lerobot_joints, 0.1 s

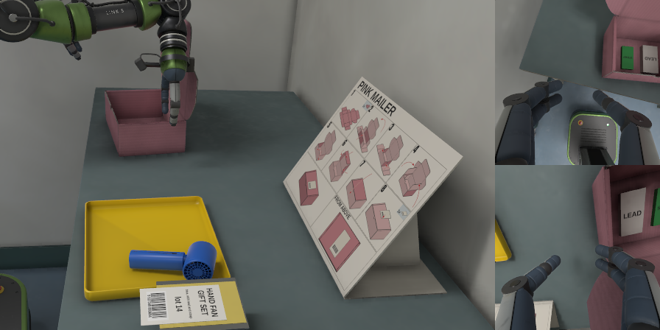R joints -10 25 72 -38 -106 -81, 604 -192 133, 0 3 -100, 12 99 3, 51, tips 0 -34 146, 12 34 147, -12 34 146. L joints 17 -21 126 47 -90 68, 424 221 173, 50 0 -87, 0 -100 0, 45, tips 0 32 146, 12 -31 147, -12 -30 147. Torso joints 738. Base. Camera 312 -1374 584, 35 84 -43, 93 -35 9
{"right_j1.pos": -9.9, "right_j2.pos": 25.2, "right_j3.pos": 71.6, "right_j4.pos": -37.9, "right_j5.pos": -105.8, "right_j6.pos": -81.0, "right_grip.pos": 41, "right_thumb_x.pos": 0.0, "right_thumb_y.pos": -34.2, "right_thumb_z.pos": 145.8, "right_index_x.pos": 11.5, "right_index_y.pos": 34.3, "right_index_z.pos": 146.9, "right_middle_x.pos": -11.5, "right_middle_y.pos": 34.1, "right_middle_z.pos": 146.5, "left_j1.pos": 17.1, "left_j2.pos": -21.0, "left_j3.pos": 125.8, "left_j4.pos": 46.8, "left_j5.pos": -89.9, "left_j6.pos": 68.2, "left_grip.pos": 36, "left_thumb_x.pos": 0.0, "left_thumb_y.pos": 31.8, "left_thumb_z.pos": 145.7, "left_index_x.pos": 11.5, "left_index_y.pos": -30.6, "left_index_z.pos": 146.7, "left_middle_x.pos": -11.5, "left_middle_y.pos": -30.4, "left_middle_z.pos": 146.7, "t1.pos": 737.7, "forward.pos": 0.0, "left.pos": 0.0, "turn_left.pos": 0.0}

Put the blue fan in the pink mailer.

{"right_j1.pos": -2.7, "right_j2.pos": 25.7, "right_j3.pos": 71.2, "right_j4.pos": -38.3, "right_j5.pos": -103.1, "right_j6.pos": -84.8, "right_grip.pos": 40, "right_thumb_x.pos": 0.0, "right_thumb_y.pos": -34.5, "right_thumb_z.pos": 146.1, "right_index_x.pos": 11.5, "right_index_y.pos": 33.2, "right_index_z.pos": 146.5, "right_middle_x.pos": -11.5, "right_middle_y.pos": 34.1, "right_middle_z.pos": 146.7, "left_j1.pos": 17.1, "left_j2.pos": -21.0, "left_j3.pos": 125.8, "left_j4.pos": 46.8, "left_j5.pos": -89.9, "left_j6.pos": 68.2, "left_grip.pos": 36, "left_thumb_x.pos": 0.0, "left_thumb_y.pos": 32.0, "left_thumb_z.pos": 145.7, "left_index_x.pos": 11.5, "left_index_y.pos": -30.7, "left_index_z.pos": 146.6, "left_middle_x.pos": -11.5, "left_middle_y.pos": -30.5, "left_middle_z.pos": 146.6, "t1.pos": 737.7, "forward.pos": 0.1, "left.pos": 0.0, "turn_left.pos": 0.0}
